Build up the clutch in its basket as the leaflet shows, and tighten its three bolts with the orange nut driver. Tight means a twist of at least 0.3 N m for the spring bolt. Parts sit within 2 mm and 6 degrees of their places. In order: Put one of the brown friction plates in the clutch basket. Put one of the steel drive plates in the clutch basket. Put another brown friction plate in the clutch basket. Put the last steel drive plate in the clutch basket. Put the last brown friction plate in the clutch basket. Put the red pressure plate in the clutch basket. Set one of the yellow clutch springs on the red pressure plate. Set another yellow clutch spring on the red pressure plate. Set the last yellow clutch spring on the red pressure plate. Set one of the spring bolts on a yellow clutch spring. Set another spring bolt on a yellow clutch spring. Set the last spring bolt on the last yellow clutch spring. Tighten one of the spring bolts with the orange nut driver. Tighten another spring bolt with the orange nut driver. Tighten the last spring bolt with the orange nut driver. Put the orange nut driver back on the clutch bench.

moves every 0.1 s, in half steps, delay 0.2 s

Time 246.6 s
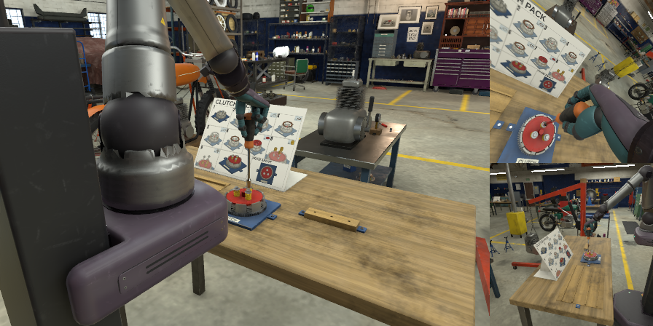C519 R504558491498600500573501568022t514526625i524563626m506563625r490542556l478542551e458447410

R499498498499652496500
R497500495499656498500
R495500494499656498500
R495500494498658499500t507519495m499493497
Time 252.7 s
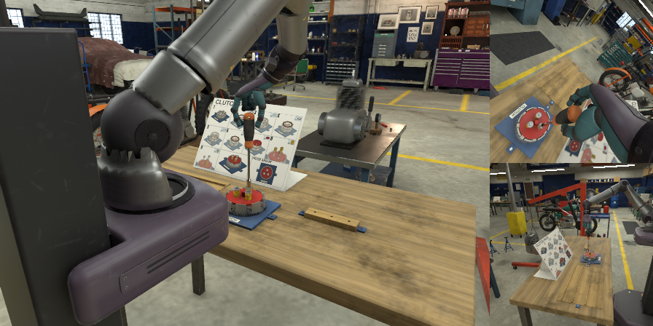C519 R504552491499600500406499535037t515521624i524573626m506573626r490540566l479539559e520465404

Rt500502500i500497500m500497500
Rt500505500i500495500m500495500
Ri500495500m500494500
Rt500505500i500494500m500494500
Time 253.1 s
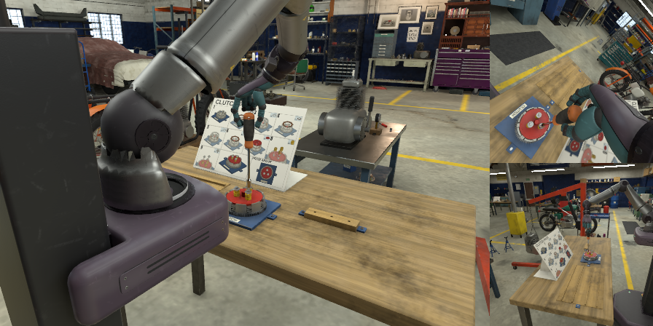C519 R504552491500600500406500535035t515522624i524572626m506571626r490540566l479539559e520465404

Rt500499500i500494500m500499500
Ri500497500
Rt501513497i499495498m500494497r500500499
Rt503530491i498489496m500486495r500500497l500500497
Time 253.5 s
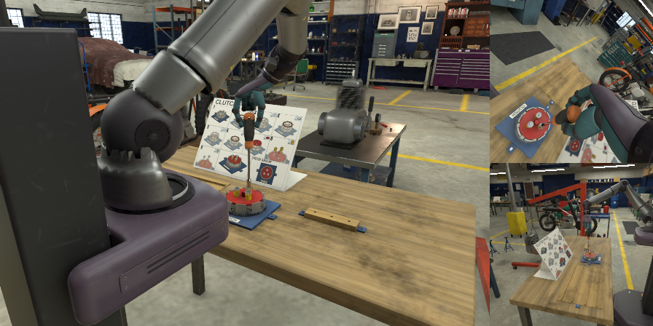C519 R504552491500600500406500535030t515522625i524566626m506568626r490540566l479539559e520465404

Rt503532489i498487495m500485494l501500497
R499498498500518500500t503530490r500500497
R499498498500542500500i498486495r500500497l501501498
R501498498500564500500t503530489m499485494l501501498
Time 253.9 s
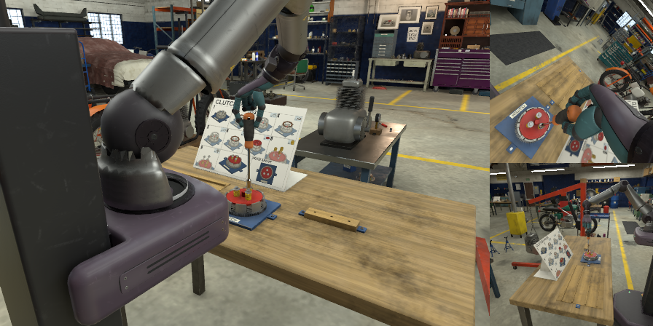C519 R504552491500600500406500535026t515525624i523566625m506567625r490540563l479539557e520465404

R501498498500576500500t504532488i498485495m499484493r500500497l500500498
R501498498500582500500t507536486i498484495m499481492r500500497l500500498
R501498498500584500500t511539483i498483494m499478490l500500498
R501498498502584501500t515540483r500501498l500501498
